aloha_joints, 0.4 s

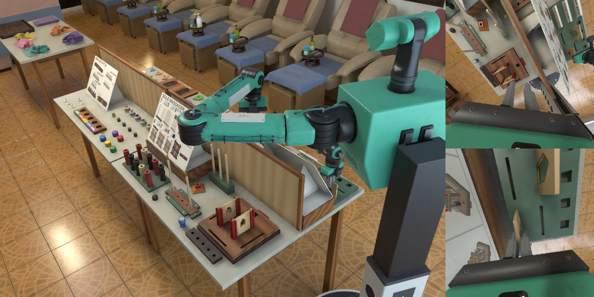R joints 70 10 -127 90 -115 52 -108, 435 -16 902, 0 0 -100, 40 -92 0, 5. L joints 94 75 -90 125 93 -93 34, 446 360 1311, -1 0 -100, -29 -96 0, 20. Torso joints 934. Base. Camera -892 757 2166, 81 -16 -57, -24 -97 -7
[1.642, 1.305, -1.567, 2.190, 1.630, -1.627, 0.594, 0.18, 1.226, 0.170, -2.225, 1.566, -2.011, 0.904, -1.880, 0.05, 0.934, 0.000, 0.000, 0.000]

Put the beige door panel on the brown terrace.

[1.568, 1.150, -1.591, 2.175, 1.564, -1.560, 0.831, 0.23, 1.343, 0.236, -2.191, 1.739, -1.975, 0.975, -1.839, 0.00, 0.934, 0.000, 0.000, 0.000]
